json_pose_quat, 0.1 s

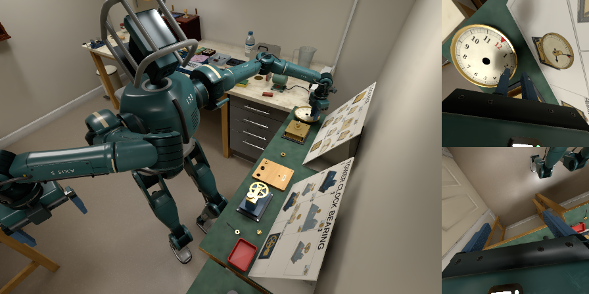R 212 -438 1151, 0 0 -100, 0 100 0, 110. L 314 701 912, 0 0 -100, 85 -53 -1, 23. Base. Camera 694 -318 1671, -53 47 -71, 69 72 -3
{"right": {"position": [0.212, -0.438, 1.151], "rotation": [0.001, 0.000, 1.000, 0.000], "gripper": 0.110}, "left": {"position": [0.314, 0.701, 0.912], "rotation": [0.003, -0.876, -0.483, 0.001], "gripper": 0.023}, "base": [0.000, 0.000, 0.000]}

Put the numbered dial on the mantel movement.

{"left": {"position": [0.314, 0.704, 0.903]}}
